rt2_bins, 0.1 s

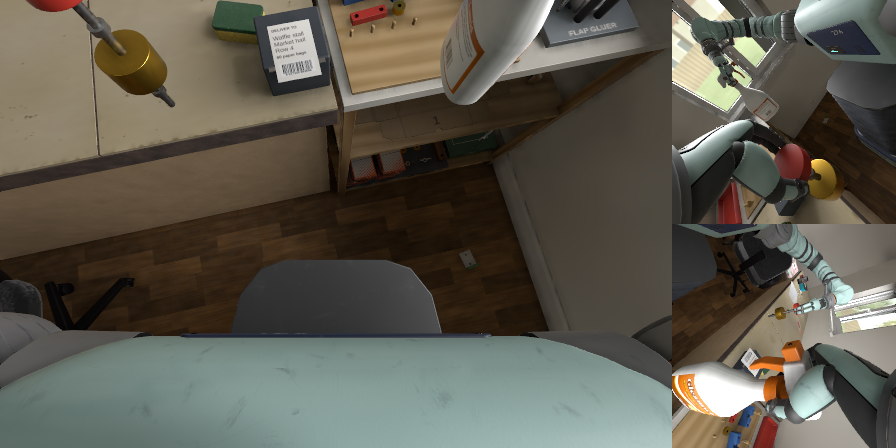R 460 -166 1087, 43 0 -90, 0 100 0, 25, tips 10 20 104, 16 59 105, 2 57 105. L 430 222 1019, 0 0 -100, 0 100 0, 44, tips 14 -11 104, 17 -68 105, 4 -68 105. Base. Head 0 62. Camera 211 4 1173, 17 0 -99, 0 -100 0

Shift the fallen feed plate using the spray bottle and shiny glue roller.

0 128 128 128 128 128 128 223 128 128 128 128 128 128 128 128 128 128 128 128 128 128 128 162 128 128 128 128 128 128 128 128 128 131 124 121 128 128
